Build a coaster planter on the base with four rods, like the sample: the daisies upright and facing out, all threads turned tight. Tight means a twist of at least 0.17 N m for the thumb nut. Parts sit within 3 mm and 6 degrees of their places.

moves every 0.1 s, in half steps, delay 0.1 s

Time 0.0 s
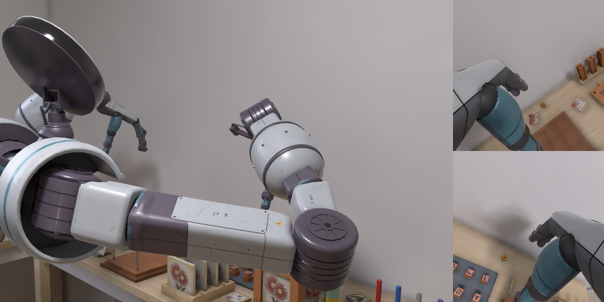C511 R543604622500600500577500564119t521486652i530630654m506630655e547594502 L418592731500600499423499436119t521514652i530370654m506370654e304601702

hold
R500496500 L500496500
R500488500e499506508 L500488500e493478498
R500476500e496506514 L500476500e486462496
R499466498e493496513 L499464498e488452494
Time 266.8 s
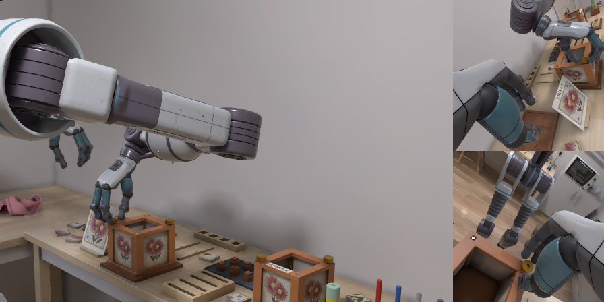C511 R423628657497600499439498421027t521534653i533581655m509582654e509556596 L379600713517599498402517508037t522470653i534413655m509414654e246512680

R498500501499396496500e442476584
R498502501498436497500
hold
hold
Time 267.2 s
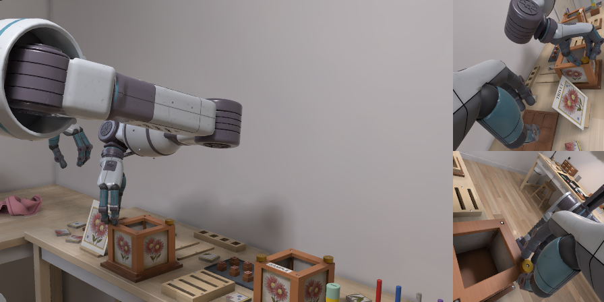C511 R422628657499600497493497400027t521534653i533581655m509582654e498553612 L378600713517599498402517508037t522470653i534413655m509414654e246512680

R503498500500500497500
Ri500498500m500498500
R501498502t500504500i500495500m500495500e498486504
R502500503t500508500i500495500e499480506
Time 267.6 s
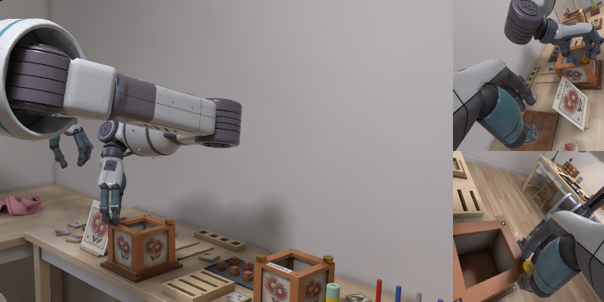C511 R423628657500600497493497400026t521534653i533580655m509581654e498552612 L379600713517599498402517508037t522470653i534413655m509414654e246512680

Rt500509501i500495500m500495500e501484504
R500502500500506500500t500503501i500499500m500499500
R500500500500526500500t500499500i500499499m500499499
R503500500500550500500t501512496i499493498m500493497
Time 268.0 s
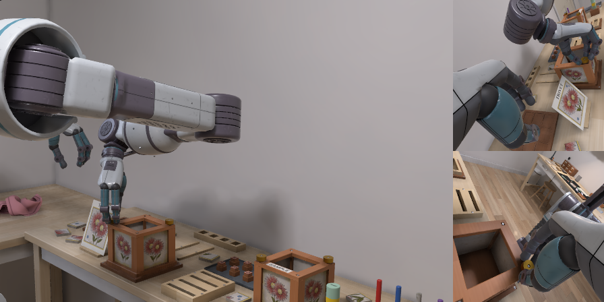C511 R423627657500600497490497401018t521540654i534577655m509579655e498550613 L379600712517599498402517508037t522470653i534413655m509414654e246512680

R503502498500578500500t503524490i498486495m499486494e543516441
R503500498501598502500t504532487i498483494m499482492
R503500498501608502500t504531487i497484494e563514405
R502500496501610502500i497483494m499483493
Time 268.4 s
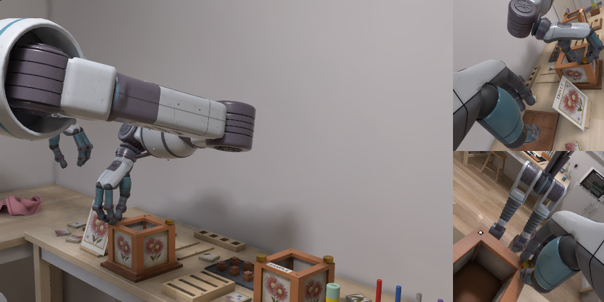C511 R423628657500600498435498424012t521543652i534574654m509577654e506553602 L379600713517599498402517508037t522470653i534413655m509414654e246512680

R502500496503610500500e560504389
R500500497504608502500m499484493
R500500497502598503500i497484494e544494401
R500500497502588503500t504528489i496485495m499486494
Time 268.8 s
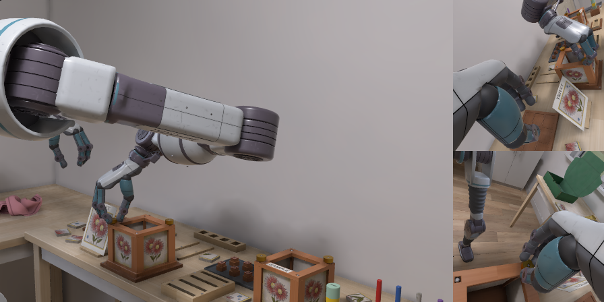C511 R424627656500600499400500493011t521543652i535574654m508576654e518554581 L379600712517599498402517508037t522470653i534413655m509414654e246512680

R499500498504582502500t504526490i497486495m500487494
R499500498504578502500t504525491e518510432
R499500498502574503500t503524491i497486495m500488495e504550431
R498500497501570502500t503523491i496487495m499489495e491582433
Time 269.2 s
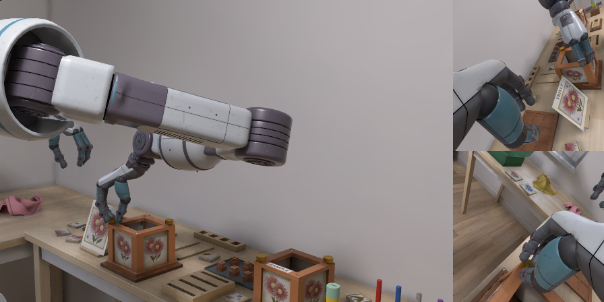C511 R423627656499600500413499550011t522543652i535574654m509576654e523553566 L379600712517599498402517508037t522470653i534413655m509414654e246512680

R499502498503568500500t503523492i497488496
R499502498502568499500t503522492
R498500501502558499500t503523491
R498500501502534499500
